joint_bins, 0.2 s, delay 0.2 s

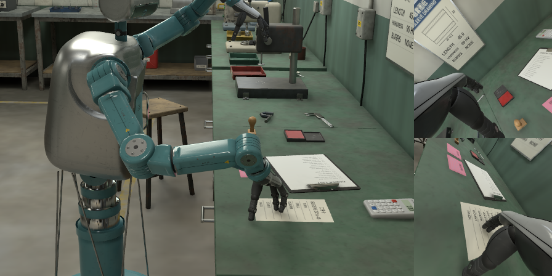R joints 42 53 -13 74 78 -78 -48, 537 -450 17, -4 -3 -100, 73 68 -5, 92, tips 15 -7 124, 21 100 125, 4 101 125. L joints 122 49 -70 99 82 -100 47, 525 255 381, 0 0 -100, -100 0 0, 96, tips 15 12 123, 21 -106 124, 4 -106 125. Torso joints 247. Camera 374 -1931 705, 0 95 -31, 100 0 2

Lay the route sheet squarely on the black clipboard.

92 142 147 156 134 140 146 244 128 128 128 128 128 128 128 127 129 128 128 128 128 128 128 128 255 128 128 128 128 128 128 128 128 128 128
